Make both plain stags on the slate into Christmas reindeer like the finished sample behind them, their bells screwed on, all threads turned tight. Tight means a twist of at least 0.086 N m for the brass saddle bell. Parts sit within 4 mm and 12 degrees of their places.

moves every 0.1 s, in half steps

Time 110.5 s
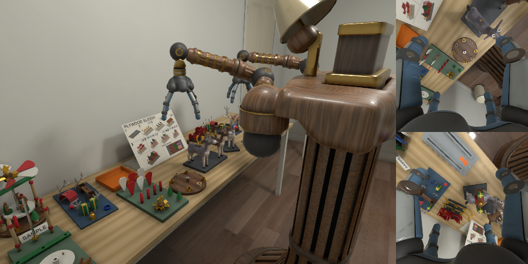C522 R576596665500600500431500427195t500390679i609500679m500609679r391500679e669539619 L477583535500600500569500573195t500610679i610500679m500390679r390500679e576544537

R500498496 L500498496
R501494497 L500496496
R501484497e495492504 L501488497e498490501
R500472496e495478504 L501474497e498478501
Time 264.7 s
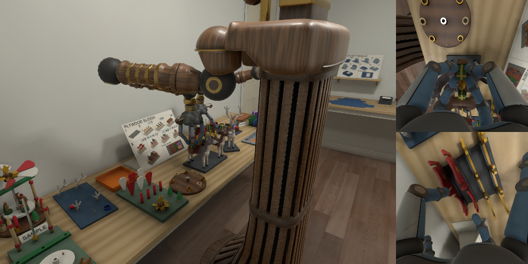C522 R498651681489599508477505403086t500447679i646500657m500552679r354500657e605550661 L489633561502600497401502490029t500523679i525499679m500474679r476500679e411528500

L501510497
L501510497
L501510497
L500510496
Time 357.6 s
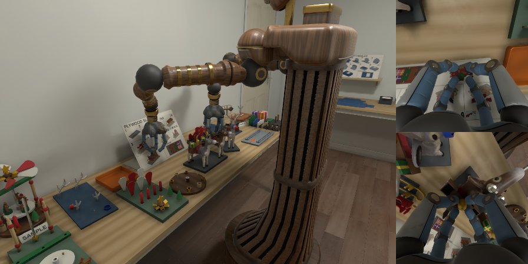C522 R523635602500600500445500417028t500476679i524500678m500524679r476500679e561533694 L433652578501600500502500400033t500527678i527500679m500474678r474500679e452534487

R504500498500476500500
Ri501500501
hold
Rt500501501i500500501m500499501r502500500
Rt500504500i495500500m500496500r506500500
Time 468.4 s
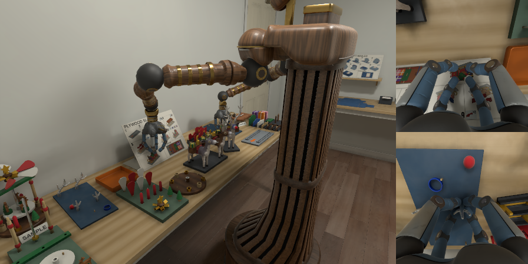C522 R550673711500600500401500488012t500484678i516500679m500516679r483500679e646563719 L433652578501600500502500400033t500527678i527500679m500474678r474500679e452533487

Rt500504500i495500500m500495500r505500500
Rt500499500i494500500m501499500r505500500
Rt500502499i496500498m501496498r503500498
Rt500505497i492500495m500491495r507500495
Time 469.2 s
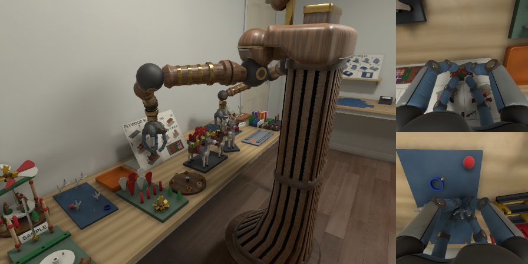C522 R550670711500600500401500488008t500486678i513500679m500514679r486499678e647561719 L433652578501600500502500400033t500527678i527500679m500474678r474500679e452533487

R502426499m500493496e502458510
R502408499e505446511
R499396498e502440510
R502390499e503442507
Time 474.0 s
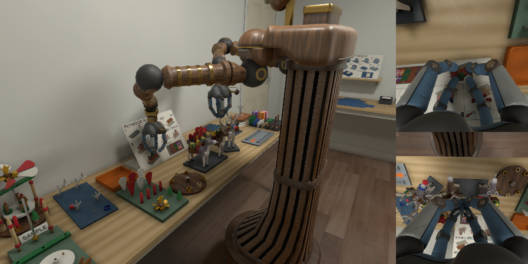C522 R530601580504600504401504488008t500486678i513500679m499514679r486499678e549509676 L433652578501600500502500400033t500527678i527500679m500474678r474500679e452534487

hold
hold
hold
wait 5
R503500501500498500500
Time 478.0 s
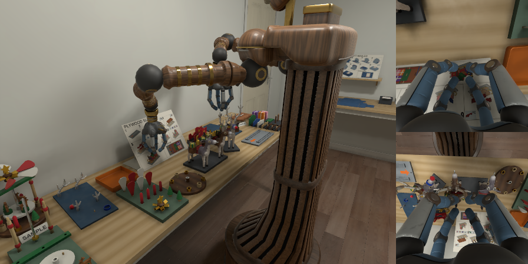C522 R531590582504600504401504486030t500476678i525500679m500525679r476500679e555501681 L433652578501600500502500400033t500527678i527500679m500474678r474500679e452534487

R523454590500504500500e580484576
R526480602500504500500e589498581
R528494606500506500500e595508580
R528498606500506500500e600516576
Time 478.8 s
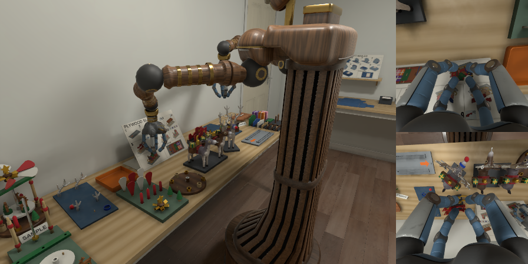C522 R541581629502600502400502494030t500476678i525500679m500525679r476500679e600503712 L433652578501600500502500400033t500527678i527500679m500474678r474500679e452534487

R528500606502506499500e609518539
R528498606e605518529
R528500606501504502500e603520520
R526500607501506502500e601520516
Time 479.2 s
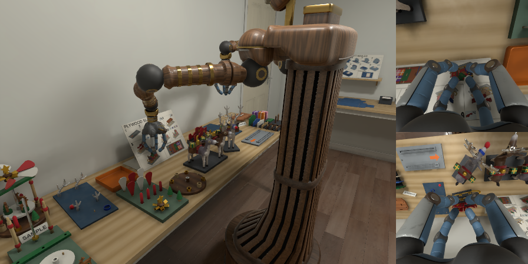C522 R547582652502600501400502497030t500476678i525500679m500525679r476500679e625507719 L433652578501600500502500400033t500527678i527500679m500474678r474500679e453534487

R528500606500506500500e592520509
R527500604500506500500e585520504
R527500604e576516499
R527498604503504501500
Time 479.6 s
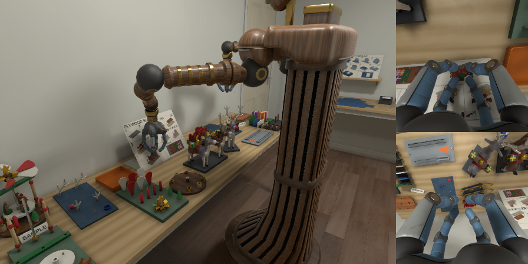C522 R552582676501600500400501501030t500476678i525500679m500525679r476500679e646512720 L433652578501600500502500400033t500527678i527500679m500474678r474500679e452534487

R527498604503506501500
R525500605501506502500e554516493
R525500605501506502500e547510492
R524500603
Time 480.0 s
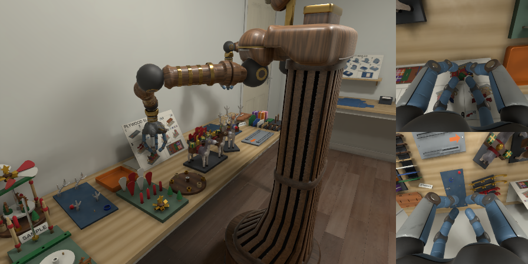C522 R557582697500600499400500504030t500476678i525500679m500525679r476500679e661515719 L433652578501600500502500400033t500527678i527500679m500474678r474500679e452534487

R526504602502504499500
R524512601502506499500e521516497
R520534589503506501500e517524499
R517562571503504501500e510540502
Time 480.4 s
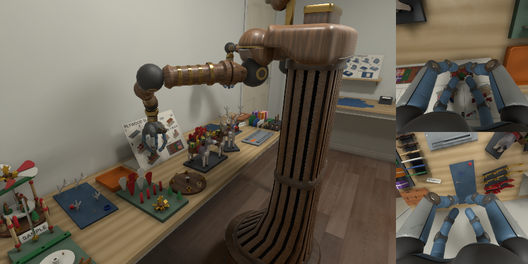C522 R563586722500600499400500509030t500476678i525500679m500525679r476500679e667520718 L433652578501600500502500400033t500527678i527500679m500474678r474500679e452534487

R510586546e506550504
R505600520e500554504
R501606502e494560505
R498608496e493560503
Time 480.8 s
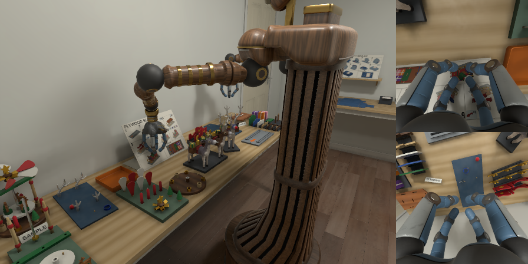C522 R565607729500600499400500509030t500476678i525500679m500525679r476500679e669532718 L433652578501600500502500400033t500527678i527500679m500474678r474500679e452534487

R498608495e490560502
R498608495e487560501
R498606496e488564499
R500604496e488562497
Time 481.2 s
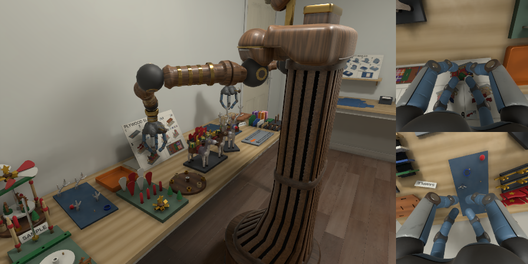C522 R564631729500600500400500509030t500476678i525500679m500525679r476500679e667545718 L433652578501600500502500400033t500527678i527500679m500474678r474500679e452534487

R500604496e485560496
R501600497e482558495
R501586497e489548494
R501564497e489540494
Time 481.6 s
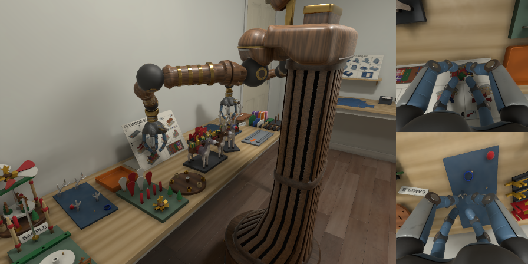C522 R564653728500600499400500509030t500476678i525500679m500525679r476500679e665557717 L433652578501600500502500400033t500527678i527500679m500474678r474500679e452534487

R501540497e489528496
R501516497e493512499
Re494504501
hold
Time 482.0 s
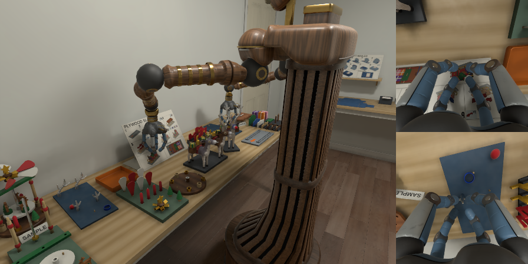C522 R564659728500600500400500509030t500476678i525500679m500525679r476500679e664561716 L433652578501600500502500400033t500527678i527500679m500474678r474500679e452534487

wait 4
R499498498
hold
hold
hold
R501518497t500498500i501500500m500501500r498500500
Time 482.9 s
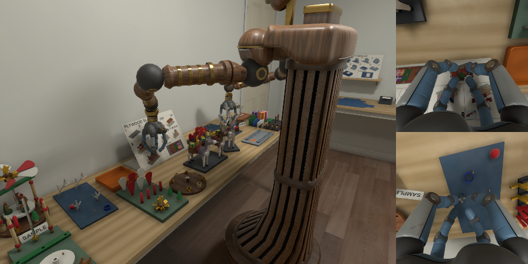C522 R564659728500600500400500509030t500476678i525500679m500525679r476500679e664561716 L433652578501600500502500400033t500527678i527500679m500474678r474500679e452534487

R501538497500502500500
R501550497e488524497
R501550497i501500500
R499540498
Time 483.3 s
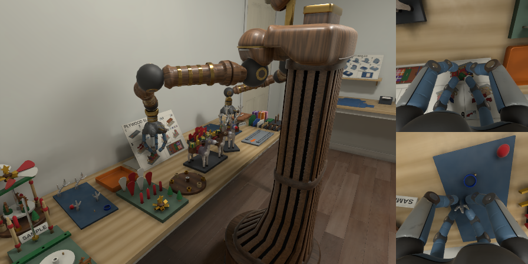C522 R564670728500600500401500510032t500474678i526500679m500526679r474500679e662566715 L433652578501600500502500400033t500527678i527500679m500474678r474500679e452534487

R501526497
R502512499
R502504499
hold
hold
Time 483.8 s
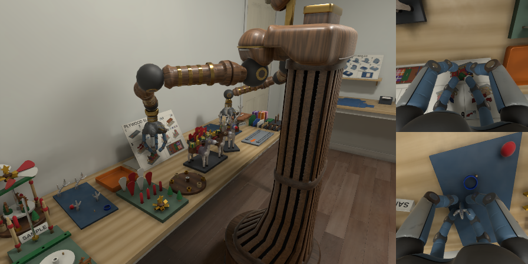C522 R563673728500600500401500510032t500474678i526500679m500526679r474500679e662569715 L433652578501600500502500400033t500527678i527500679m500474678r474500679e452534487

Rt500504500i495500500m500495500r505500500
hold
Rt500504500i495500500
Rt500504500i494500499m500495500r505500500
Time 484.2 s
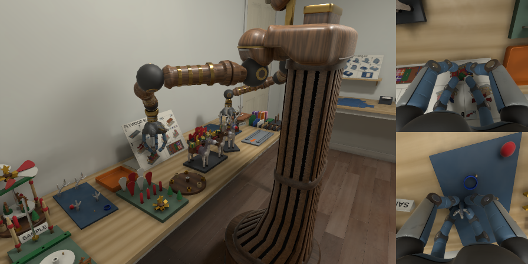C522 R563673728500600500401500510024t500478678i522500679m500521679r478500679e662569715 L433652578501600500502500400033t500527678i527500679m500474678r474500679e452534487

Rt500504501i494500500m500495500r505500500
Rt500504501i494500500m500495500r505500500
Rt500505500i495500500m500495500r506501500
Rt500506500i494500500m500495500r506501500
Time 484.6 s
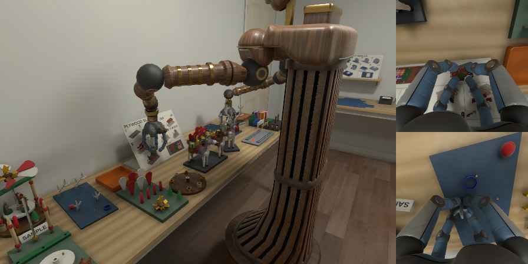C522 R563673728500600500401500510013t500484679i517500680m500516679r484500679e662568715 L433652578501600500502500400033t500527678i527500679m500474678r474500679e452534487

Rt500506500i494500500m500495500r506500500
Rt500505500i493500499m500494500r501500500
Rt500500499i492500499m500499499r501500499
Rt500505497i493500496m500494496r507500496
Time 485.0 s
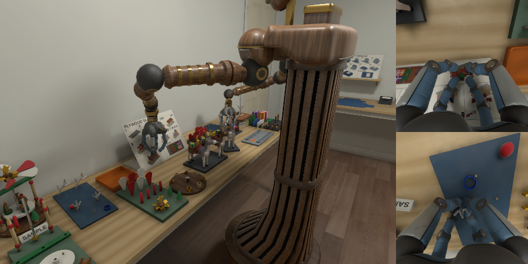C522 R563672728500600500401500510009t500485680i513500681m500514680r485500680e662568715 L433652578501600500502500400033t500527678i527500679m500474678r474500679e452534487

Rt500507496i490500494m500490494r512500494
Rm500491495
Rr510499495
hold
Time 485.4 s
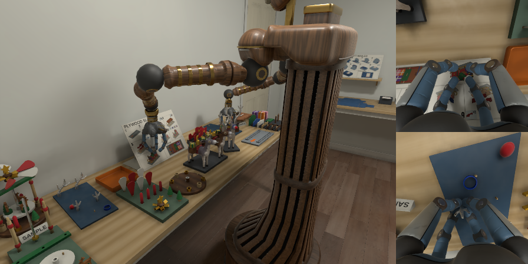C522 R563673728500600500401500510007t500487679i513500680m500513679r487500679e662568715 L433652578501600500502500400033t500527678i527500679m500474678r474500679e452534487

R502492499
R502476499
R502452499
R502430499e505460511
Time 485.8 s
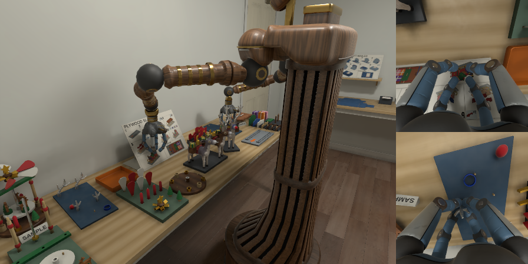C522 R564665728500600500401500510007t500487679i513500680m500513679r487500679e663566715 L433652578501600500502500400033t500527678i527500679m500474678r474500679e452534487

R501412497e506448513
R502400499e505448511
R502396499e504450509
R501396497e504446509
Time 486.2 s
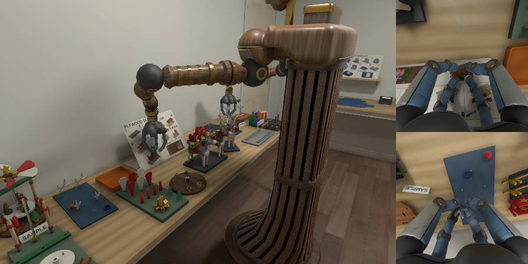C522 R564644728500600500401500510007t500487679i513500680m500513679r487500679e666554717 L433652578501600500502500400033t500527678i527500679m500474678r474500679e452534487

R501394497e500442509
R502394499e499444507
R502394499e498446505
R502394499i491501495m498492496e495446504
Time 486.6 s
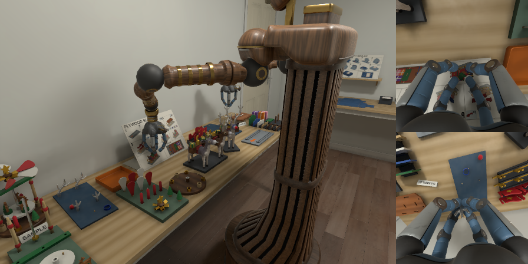C522 R564620728500600500401500510007t500487679i513500680m500513679r487500679e668541718 L433652578501600500502500400033t500527678i527500679m500474678r474500679e452534487

R501394497e495444504
R501394497e496444502
R499398487498500501500e496444500
R497402469
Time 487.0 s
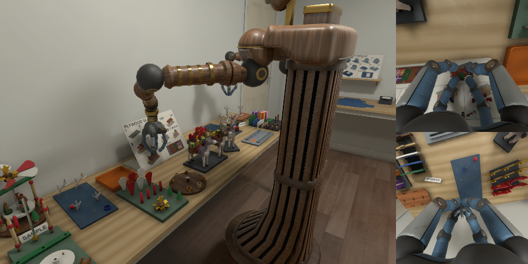C522 R564597726499600500401499510007t500487679i513500680m500513679r486500679e669528718 L433652578501600500502500400033t500527678i527500679m500474678r474500679e452534487

R494422443
R492448418
R489472402e478484505
R486490396496500502500e472488506
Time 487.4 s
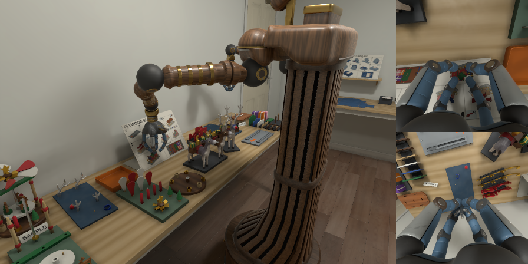C522 R561587708499600500401499510007t500487679i513500680m500513679r486500679e667521718 L433652578501600500502500400033t500527678i527500679m500474678r474500679e452534487

R486498395e468494508
R487500394e460496509
R487500394e452496511
R487500394496498500500e450496511
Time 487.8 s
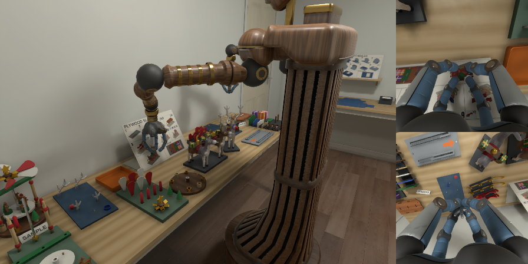C522 R558587685498600499401498510007t500487679i513500680m500513679r486500679e659519720 L433652578501600500502500400033t500527678i527500679m500474678r474500679e452534487

R487500394e439496510
R487500394e434492510
R487500392496500502500e426492507
R487500392e419492506
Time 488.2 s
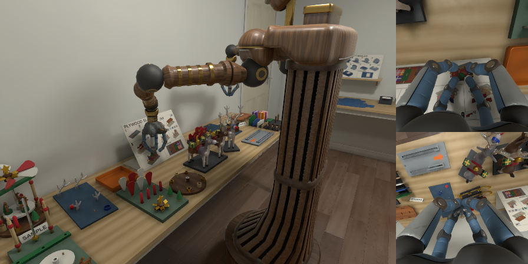C522 R555587662498600498400498510007t500487679i513500680m500513679r486500679e645516721 L433652578501600500502500400033t500527678i527500679m500474678r474500679e452534487

R487500394e411492503
R487500394496498502500e404492497
R486500395e397490491
R486498395496500502500e392490485
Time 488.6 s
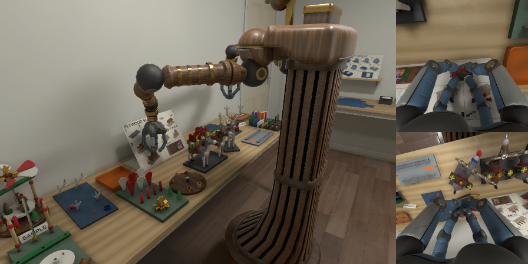C522 R552587638497600497400498509007t500487679i513500680m500513679r486500679e624512720 L433652578501600500502500400033t500527678i527500679m500474678r474500679e452534487

R487500394e390490479
R490500395e386490470
R490500395496500502500e386488461
R488502396m499491495r509498495
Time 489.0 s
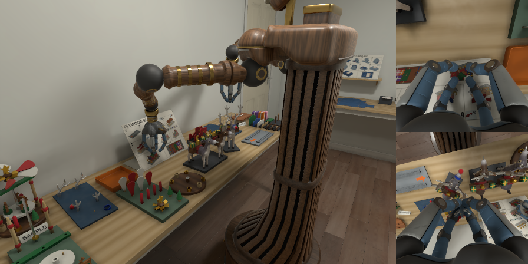C522 R549587618497600497400497509007t500487679i513500680m500513679r486500679e598508713 L433652578501600500502500400033t500527678i527500679m500474678r474500679e452534487

R490516404496498502500
R492542423
R495554450
R500552476e468530488
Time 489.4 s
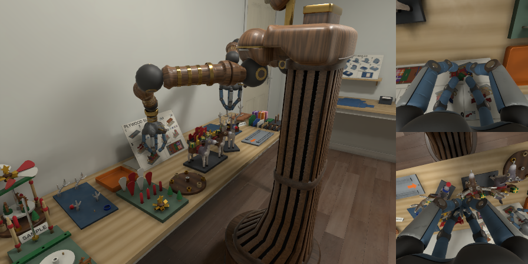C522 R547596600497600496400497509007t500487679i513500680m500513679r486500679e577510703 L433652578501600500502500400033t500527678i527500679m500474678r474500679e452534487

R504538494
R504518500499500503500
R503504501
hold
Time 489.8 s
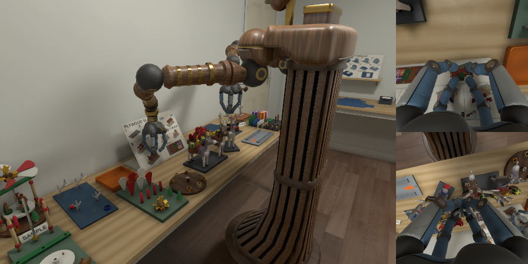C522 R547600600496600495400496509007t500487679i513500680m500513679r486500679e575513702 L433652578501600500502500400033t500527678i527500679m500474678r474500679e452534487

hold
R502500499500502500500
R500500500499506503500
R499502503500508504500
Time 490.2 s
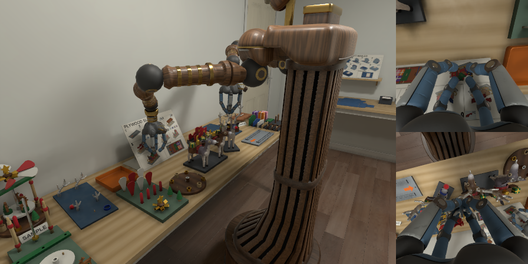C522 R546601600495600495401495512007t500487679i513500680m500513679r486500679e575513702 L433652578501600500502500400033t500527678i527500679m500474678r474500679e452534487

R501504502
R504506498
R504508498
R503508501
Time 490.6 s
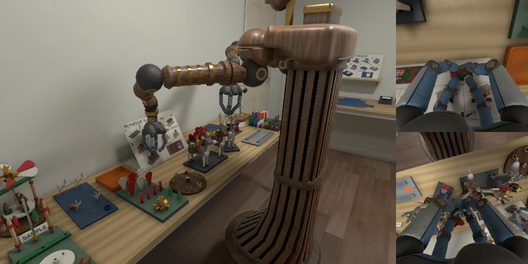C522 R546602600494600495401495513007t500487679i513500680m500513679r486500679e574514702 L433652578501600500502500400033t500527678i527500679m500474678r474500679e452534487

R503508501
R502508499
R504508498t499507496i492500495r509500495
R504508500
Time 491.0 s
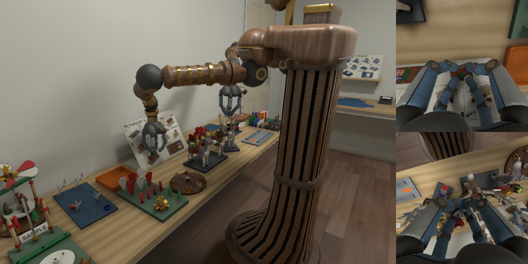C522 R546604600494600495401495513007t500487679i513500680m500513679r486500679e574515702 L433652578501600500502500400033t500527678i527500679m500474678r474500679e452534487

R503508501
R502506499
hold
R502500499
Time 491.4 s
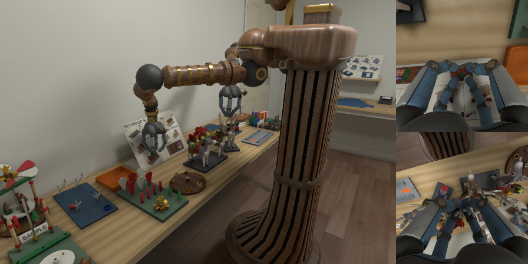C522 R546605600494600495401495513006t500487679i513500679m500513679r486500679e573516702 L433652578501600500502500400033t500527678i527500679m500474678r474500679e452534487

R502500499
hold
hold
hold
hold
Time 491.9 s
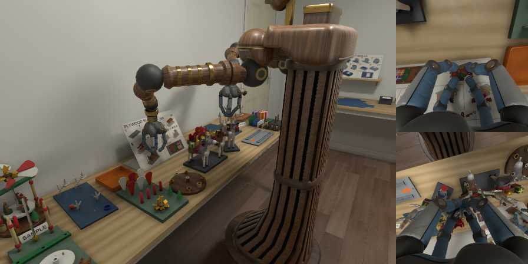C522 R546606600494600496401495513006t500487679i513500679m500513679r486500679e573516702 L433652578501600500502500400033t500527678i527500679m500474678r474500679e452534487

R504502500
hold
R504500500
hold
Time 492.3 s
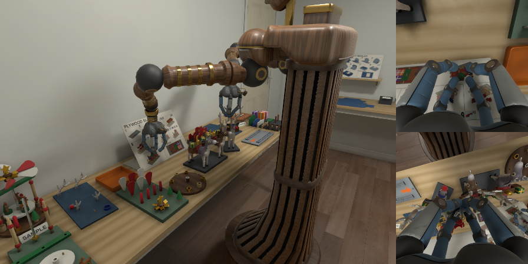C522 R546606600494600495401495513006t500487679i513500679m500513679r486500679e573517702 L433652578501600500502500400033t500527678i527500679m500474678r474500679e452534487

hold
Rt499505498i494500498m500493497r507499497
Rt500502499i498500499m500498499r502500499
Rt500499500i501500500m500501500r499500500
Rm500501500r499500500
Rt500498500i502500500m500502500r498500500
Rt500498500i503500500m500502500r498500500
Rt500494499i506500499m500506499r494500499
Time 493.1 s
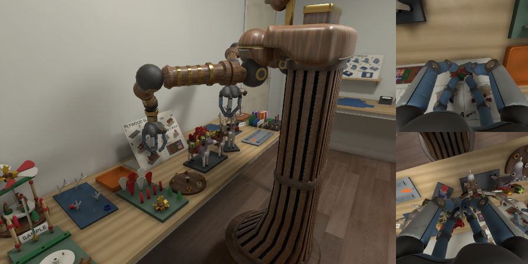C522 R546606600494600495401495513011t500485679i515500680m500515680r484500680e573517702 L433652578501600500502500400033t500527678i527500679m500474678r474500679e452534487

Rt500490499i511500499m500510499r490500499
Rt500487500i513500500m500513500r487500500
Rr490500500
hold
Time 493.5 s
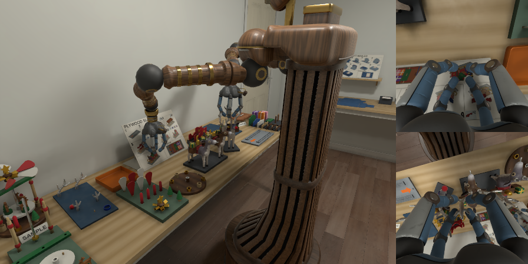C522 R546606600494600495401495513036t500472679i527500679m500527679r472500679e573517702 L433652578501600500502500400033t500527678i527500679m500474678r474500679e452534487

hold
hold
hold
R503494501
R504474500
